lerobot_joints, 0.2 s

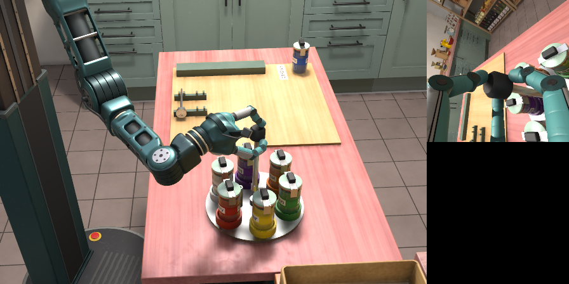R joints 41 30 57 107 -90 86, 590 -120 237, 62 69 -39, -25 -30 -92, 34, tips 0 -24 151, 22 13 151, -23 13 151. Torso joints 812. Base. Camera 721 -1075 962, -19 77 -61, 97 23 -2
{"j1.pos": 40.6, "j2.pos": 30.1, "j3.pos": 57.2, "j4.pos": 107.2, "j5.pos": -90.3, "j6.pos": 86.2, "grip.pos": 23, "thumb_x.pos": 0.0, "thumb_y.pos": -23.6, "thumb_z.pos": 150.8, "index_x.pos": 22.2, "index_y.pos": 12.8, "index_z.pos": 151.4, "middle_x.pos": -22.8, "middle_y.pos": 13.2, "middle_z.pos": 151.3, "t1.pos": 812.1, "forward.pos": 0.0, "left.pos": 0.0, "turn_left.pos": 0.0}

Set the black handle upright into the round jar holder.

{"j1.pos": 40.6, "j2.pos": 30.0, "j3.pos": 56.3, "j4.pos": 106.8, "j5.pos": -90.5, "j6.pos": 85.1, "grip.pos": 13, "thumb_x.pos": 0.0, "thumb_y.pos": 2.9, "thumb_z.pos": 136.2, "index_x.pos": -14.8, "index_y.pos": -5.2, "index_z.pos": 125.4, "middle_x.pos": 14.2, "middle_y.pos": -5.8, "middle_z.pos": 125.3, "t1.pos": 812.2, "forward.pos": 0.0, "left.pos": 0.0, "turn_left.pos": 0.0}
